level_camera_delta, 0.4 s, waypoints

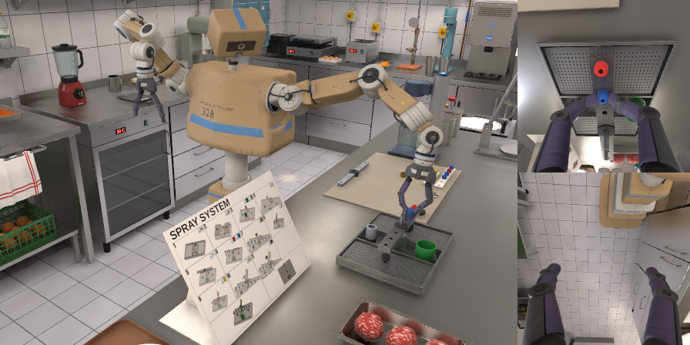R -407 485 1635, 0 100 0, 83 0 -56, 126, tips 0 -74 146, 0 74 147. L 490 668 1254, -15 97 -18, 83 3 -56, 11, tips 0 13 145, 0 -15 146. Base. Camera 774, 0 40 92, 100 -1 0

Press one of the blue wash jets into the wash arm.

R500500499 L498509499500500500489t500475486i500537478 B501500500
